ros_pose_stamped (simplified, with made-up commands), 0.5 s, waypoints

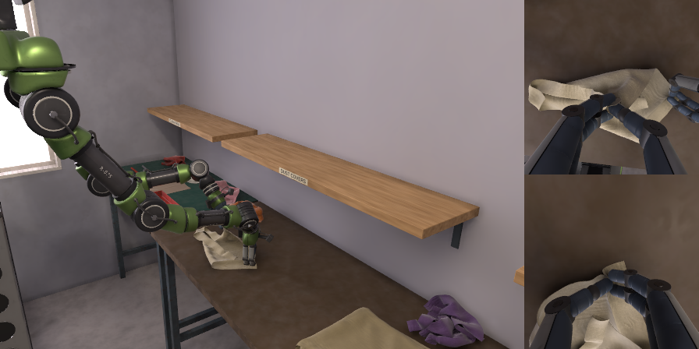R 674 -177 793, 0 0 -100, -72 -69 0, 0, tips 0 -7 139, 12 4 142, -12 4 142. L 648 -21 892, 26 2 -97, 6 -100 0, 0, tips 0 4 145, 12 -3 148, -12 -3 146. Base. Camera -34 -1310 1607, 52 78 -33, 83 -56 0
right_pose: {position: {x: 0.6740, y: -0.1766, z: 0.7933}, orientation: {x: -0.919, y: 0.394, z: 0.002, w: 0.001}}
right_gripper: {position: 0.0000}
right_thumb: {thumb_x: 0.0000, thumb_y: -0.0073, thumb_z: 0.1392}
right_index: {index_x: 0.0115, index_y: 0.0044, index_z: 0.1417}
right_middle: {middle_x: -0.0115, middle_y: 0.0040, middle_z: 0.1422}
left_pose: {position: {x: 0.6476, y: -0.0209, z: 0.8921}, orientation: {x: -0.991, y: -0.027, z: -0.130, w: 0.005}}
left_gripper: {position: 0.0000}
left_thumb: {thumb_x: 0.0000, thumb_y: 0.0039, thumb_z: 0.1451}
left_index: {index_x: 0.0115, index_y: -0.0032, index_z: 0.1479}
left_middle: {middle_x: -0.0115, middle_y: -0.0032, middle_z: 0.1460}
base: {forward: 0.0000, left: 0.0000, turn_left: 0.000}

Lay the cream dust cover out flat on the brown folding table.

right_pose: {position: {x: 0.6692, y: -0.1833, z: 0.8344}, orientation: {x: -0.931, y: 0.365, z: -0.014, w: -0.006}}
right_thumb: {thumb_x: 0.0000, thumb_y: 0.0048, thumb_z: 0.1350}
right_index: {index_x: 0.0115, index_y: -0.0055, index_z: 0.1384}
right_middle: {middle_x: -0.0115, middle_y: -0.0083, middle_z: 0.1377}
left_pose: {position: {x: 0.6474, y: -0.0207, z: 0.8921}, orientation: {x: -0.991, y: -0.027, z: -0.130, w: 0.005}}
left_thumb: {thumb_x: 0.0000, thumb_y: -0.0203, thumb_z: 0.1305}
left_index: {index_x: 0.0115, index_y: 0.0181, index_z: 0.1363}
left_middle: {middle_x: -0.0115, middle_y: 0.0137, middle_z: 0.1366}
base: {forward: -0.0003, left: 0.0000, turn_left: 0.000}
